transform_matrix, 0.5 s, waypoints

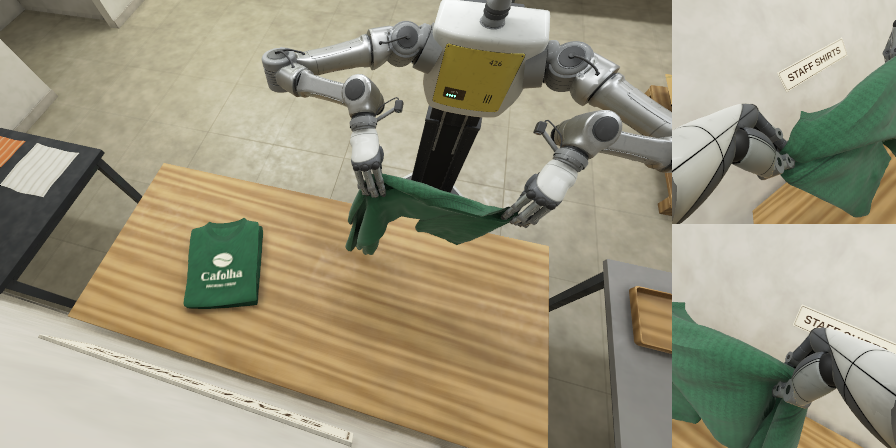R 612 -183 516, 35 33 -88, 91 10 40, 2, tips 17 39 135, 26 57 136, 8 57 138, -12 54 133. L 602 131 516, 33 -27 -91, -89 24 -39, 0, tips 18 -45 134, 27 -55 136, 6 -52 136, -11 -51 132. Base. Camera 1064 -110 1220, -42 -19 -89, -30 95 -6
right matrix: -0.217 0.910 0.354 0.612 0.941 0.098 0.325 -0.183 0.261 0.404 -0.877 0.516; gripper: 0.002; thumb: 0.017 0.039 0.135; index: 0.026 0.057 0.136; middle: 0.008 0.057 0.138; ring: -0.012 0.054 0.133
left matrix: -0.319 -0.889 0.329 0.602 -0.934 0.236 -0.268 0.131 0.160 -0.393 -0.905 0.516; gripper: 0.000; thumb: 0.018 -0.045 0.134; index: 0.027 -0.055 0.136; middle: 0.006 -0.052 0.136; ring: -0.011 -0.051 0.132
base: 0.000 0.000 0.000

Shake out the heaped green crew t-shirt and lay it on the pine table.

right matrix: -0.217 0.902 0.372 0.634 0.946 0.102 0.306 -0.187 0.239 0.419 -0.876 0.462; gripper: 0.000; thumb: 0.023 0.084 0.110; index: 0.019 0.029 0.122; middle: 0.005 0.040 0.128; ring: -0.011 0.052 0.131
left matrix: -0.382 -0.863 0.331 0.624 -0.911 0.289 -0.295 0.130 0.159 -0.414 -0.896 0.461; thumb: 0.023 -0.086 0.110; index: 0.018 -0.029 0.123; middle: 0.005 -0.040 0.128; ring: -0.011 -0.052 0.132
